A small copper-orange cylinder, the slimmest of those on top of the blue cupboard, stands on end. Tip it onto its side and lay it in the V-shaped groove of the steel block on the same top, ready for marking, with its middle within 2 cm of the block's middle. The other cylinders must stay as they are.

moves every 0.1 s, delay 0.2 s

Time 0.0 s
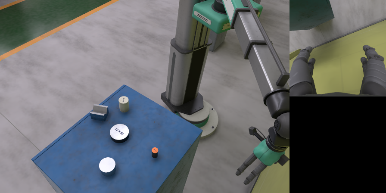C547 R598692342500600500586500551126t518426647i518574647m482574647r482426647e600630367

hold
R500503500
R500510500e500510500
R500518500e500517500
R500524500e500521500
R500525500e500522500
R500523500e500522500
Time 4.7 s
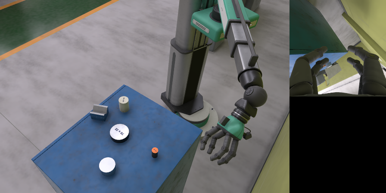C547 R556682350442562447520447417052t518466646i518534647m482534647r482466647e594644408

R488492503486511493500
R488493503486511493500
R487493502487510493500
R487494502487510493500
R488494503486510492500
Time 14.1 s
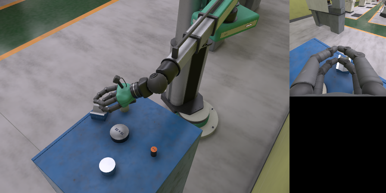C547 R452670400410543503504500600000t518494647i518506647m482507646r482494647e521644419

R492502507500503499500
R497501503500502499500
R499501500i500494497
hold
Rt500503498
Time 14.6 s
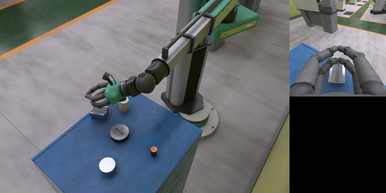C547 R444672406412545513515500599000t518494647i518506647m482507646r482494646e513644418

Rr500504498
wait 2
R503500498t500503498i500495498
R508500495501499500500t500495500i500504500m500504500r500496500
R515500489501497500500t500481501i500519501m500518501r500482501
R521500485500496500500t500473500i500529500m500526500r500473500
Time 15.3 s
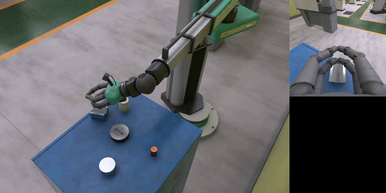C547 R446672404412545513514500599000t518492646i518506647m482507646r482493646e514644418

R529500480500496500500t500477500i500525500m500523500r500476500
R535500475500495500500t500488499
R538500473500494500500r500494500
R539501472500494500500
R540501472500494500500i500500499
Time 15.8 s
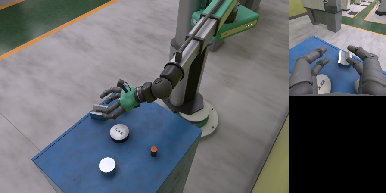C547 R463672393411545505505499600054t518465647i518535647m482534646r482466647e529644412

R539501472500494500500t500501500
R539501472499494500500i500499500
R540501471500494499500
R540501471500493499500
R539501472500493499500
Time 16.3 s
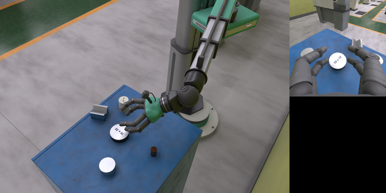C547 R485672377411546495494499600053t518465646i518534647m482534646r482466647e549644403

R538501473500494499500
R536502474500495499500
R530502478500495499500
R524502483500496499500
R516502489500497499500
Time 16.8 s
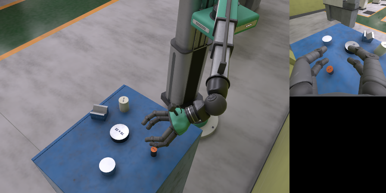C547 R505673362413547485483499599053t518465646i518534647m482534646r482466647e565644396

R508502493
R503501497
R502501499
hold
R500501500500500500500
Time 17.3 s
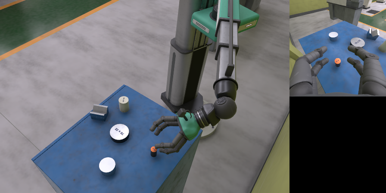C547 R510673359414548483480499598053t518465646i518534647m482534646r482466647e569644393

hold
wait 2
R498501500500500499500t500508500i500495500m500492500r500505500
R497504499500500498500t500510500m500490500
R495507499500500496500t500505500i500495500m500495500r500505500
R492510499501500495500t500504500i500495500m500495500r500505500
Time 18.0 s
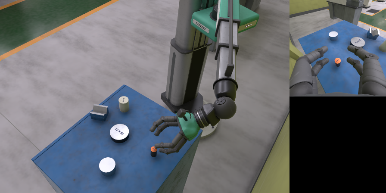C547 R510674358415550483480500598043t518472647i518531647m482529647r482469647e568644393

R490513498501500493500i500494500r500505500
R491516498502500491500t500503499i500496499m500496499r500504499
R493517498502500490500t500508498i500490497m500489497r500510497
R494517499502500490500t500500501i500499500m500500501r500502500
R495514499501500491500t500498501m500502501
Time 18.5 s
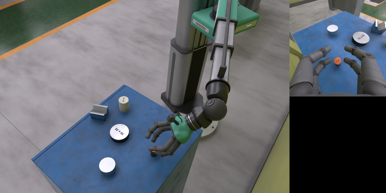C547 R505682357423562485480500598030t518478646i518523646m482522646r482476646e560644391

R498510499501500494500t500501501i500499501m500499501r500501501
R500507500501500496500t500505500i500496500m500495500r500504500
R499504500501500497500m500495500r500504500
R499502500t500505500i500496500m500496500r500504500
Rt500505500i500496500m500499500r500504500
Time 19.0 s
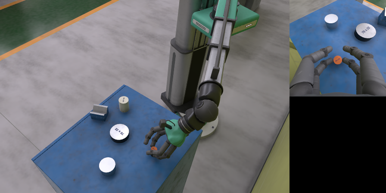C547 R504687357430570486480500598022t518481647i518520646m482518646r482480646e555644390

Rt500505500i500496500m500501500r500504500
Rt500505500i500496500r500499500
Rt500505500i500496500
Rt500505500i500496500m500499500
Rt500505500i500496500
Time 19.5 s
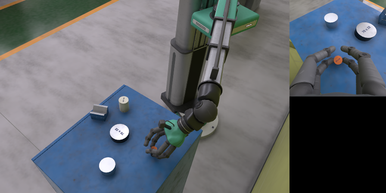C547 R504687357431571486480500598009t518489647i518514646m482519647r482481647e555644390

Rt500505500i500496500
Rt500504500i500496500
Ri500496500
Ri500495500
Ri500495500
Rt500503498i500496498m500495498r500504499
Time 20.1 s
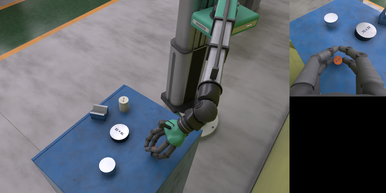C547 R504687357431571486480500598000t518495647i518508647m482519647r482481647e555644390

Rt500505498i500495497m500493498r500506498
hold
hold
R500498500499500501500
R501496500499500503500
R502493501499500505500
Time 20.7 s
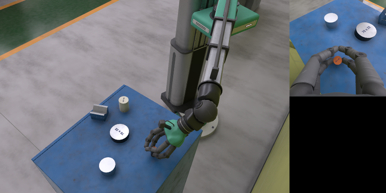C547 R504687357430570486481500598000t518496647i518508647m482517646r482482646e555644390

R502489500499500507500
R502488500498500508500i500495498
R502488500498500508500t500503498
R501491501499500506500r500501500
R500494501499500504500
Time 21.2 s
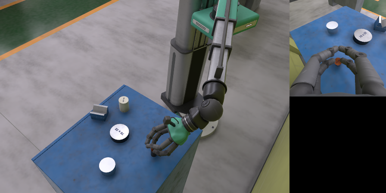C547 R505681357422561484481500598000t518496647i518508647m482513645r482486645e560644391

R500497500t500499500i500497500m500498501r500501502
hold
Rm500498501r500502501
Rm500497501r500504501
Rm500496501r500505500
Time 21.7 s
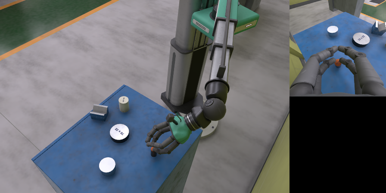C547 R505679357420558484480501598000t518494647i518508647m482511646r482487647e561644392

Rt500502500i500497500m500495500r500505500
Rm500495500r500506500
Rt500503499i500496498m500497499r500503499
Rt500506497i500492496m500494497r500506497
Rt500506498i500492497
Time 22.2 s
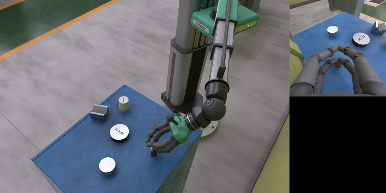C547 R505679357420558484480501598000t518495647i518507647m482505646r482493646e561644392

Ri500492497
Rt500505498r500505498
Rt500502498i500495497m500497498r500503498
Rt500492499i500505499m500507500r500494500
Rt500482500i500517500m500517501r500484501
Rt500481500i500520500m500519501r500482501
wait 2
Rt500499500i500502500
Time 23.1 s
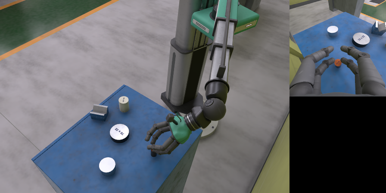C547 R505679357420558484480501598029t518477647i518522647m482521647r482478647e561644392

hold
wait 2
R500502500501500499500t500503499i500496499m500495499r500505499
R499505500502499497500t500507498i500491497m500490497r500510497
R499509500502499495500t500502499i500497499m500497499r500503499
R499512500501500493500t500499501i500502501m500503501r500497501
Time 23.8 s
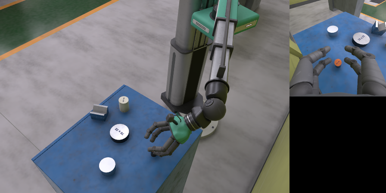C547 R505680357421559484480500598032t518476646i518524646m482523646r482476646e560644391

R499513500501501492500
R498513500502500492500t500502501i500498501m500498501r500502501
R499510500502500494500t500505500m500495500r500505500
R500506500501500496500t500505500i500495500
R500503500t500505500i500495500m500495500r500505500
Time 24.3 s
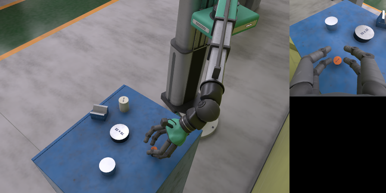C547 R504687358430570486480499598028t518478647i518522647m482522647r482478647e555644390

Rt500505500i500495500m500495500r500505500
Rt500505500i500495500m500495500r500500499
Rt500505500i500495500m500500499r500499500
Rt500505500i500495500m500500499
Rt500505500i500495500
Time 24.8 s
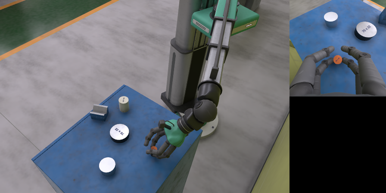C547 R504688358431571486480499598013t518486647i518515647m482517647r482481647e555644390

Rt500505500i500495500
Rt500505500i500495500
Rt500504500i500495500
Rt500502499i500497499m500496499r500505499
Rt500510494i500485492m500484494r500517493
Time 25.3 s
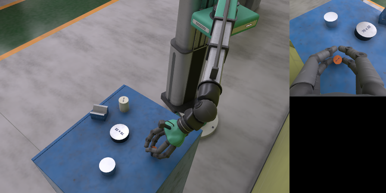C547 R504688358431571486480499598000t518494647i518508647m482518646r482481647e555644390

Rt500513493i500481489m500480492r500521491
Rt500505498i500492496m500491497r500509497
Rt500501500i500498499m500496499r500504499
Rt500500499
Ri500498499
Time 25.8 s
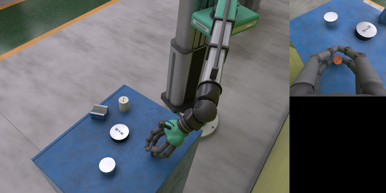C547 R504688358431571486480499598000t518494646i518507646m482516646r482483646e555644390

hold
Rt500502499
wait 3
Ri500497499
hold
Rt500503500
hold
Rt500503499
hold
R500499500
R500498500499501501500
R501496500498501503500
R501494500499500504500
R501496500
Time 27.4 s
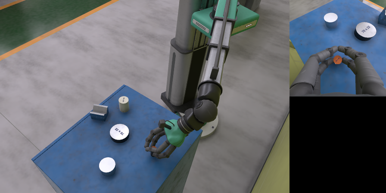C547 R504687358430570486481500598000t518494646i518507646m482517647r482482647e555644390

hold
hold
R500501500500500499500
R500503500500500498500
R500504500500500497500
R499505500500500497500
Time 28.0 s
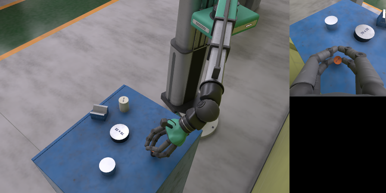C547 R504686358429569486481500598000t518494646i518507646m482517647r482482647e556644390

R499504500
R500503500501500499500
hold
R500500500500500499500
Rt500502499
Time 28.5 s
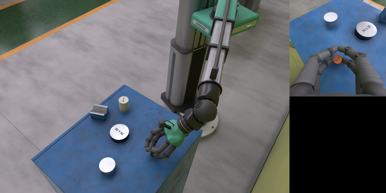C547 R505688358431571486481500598000t518494646i518507646m482517647r482482646e555644390

hold
hold
Rt500502499
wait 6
Rt500500499i500499499m500497499r500504499
Rt500492500i500507500m500502499r500498499
Rt500483501i500517501m500508500r500493500
Rt500481501i500519501m500510500r500491500
hold
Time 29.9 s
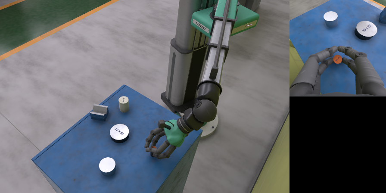C547 R504688358432572486481500598004t518489646i518510646m482518646r482481646e554644390

hold
hold
hold
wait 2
R500498500
R500491500e500491499
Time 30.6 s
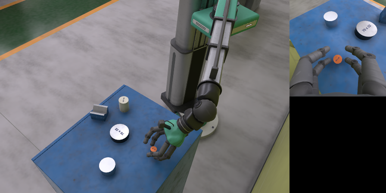C547 R504688358432572486481500598038t518473647i518527647m482527647r482473647e554644390

R500482500e500483499
R500476500e501478500
R500475500e501478500
R500477500e500478500
R500483500e499482499
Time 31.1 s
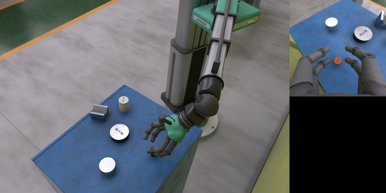C547 R505679358432572486481500598038t518473647i518527647m482527647r482473647e555635390

R499492500e499491499
hold
hold
hold
hold
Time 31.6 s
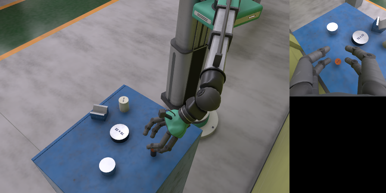C547 R504674358432572486481500598038t518473647i518527647m482527647r482473647e554630390

R502502500500500499500
R504504501501500497500
R505508501502500494500
R507512501502500491500
R508515501502500488500
R508517502503500485500
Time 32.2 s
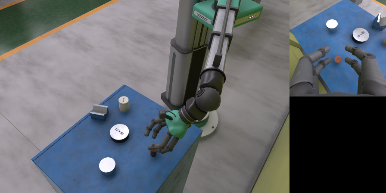C547 R506677358437576488481500598038t518473647i518527647m482527647r482473647e553630389

R506518501503500483500
R505517500503500483500
R503515500503500483500
R501512500503500484500
R499509500502500487500
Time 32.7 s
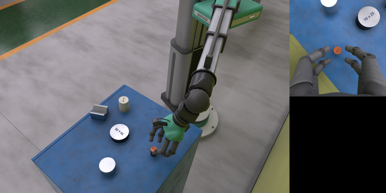C547 R511686359462592492481500598038t518473647i518527647m482527647r482473647e542630387

R499506500502500490500
R499504500502500493500
R500502500501500496500
hold
R500500501500500499500
